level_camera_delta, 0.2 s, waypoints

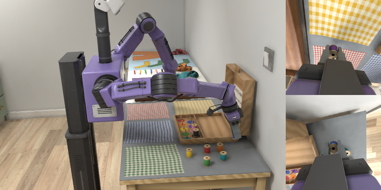R 380 664 1266, 26 97 0, 1 0 -100, 27. L 138 699 1859, 0 100 0, 1 0 -100, 27. Base. Camera 762, -2 34 94, 100 5 0

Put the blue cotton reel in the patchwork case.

R432493576500500499495 L501485499500500500496 B500500500
